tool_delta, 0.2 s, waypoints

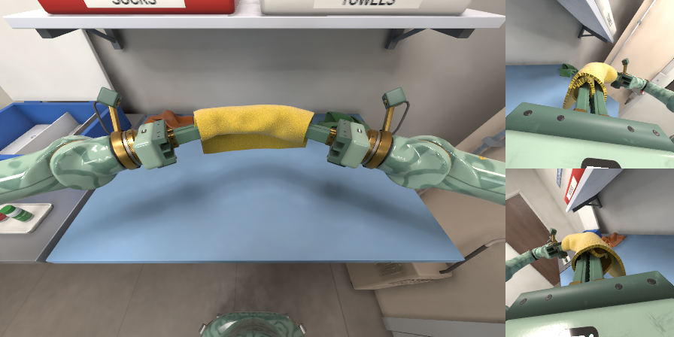R 88 205 281, -90 -2 44, 42 29 86, 4. L -90 205 277, 90 0 44, 42 -29 -86, 5. Base. Head 0 50. Camera 1228, 0 77 64, 100 0 0

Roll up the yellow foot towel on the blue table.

R500500499501499469496 L500499499500500531495 B500500500 E500497
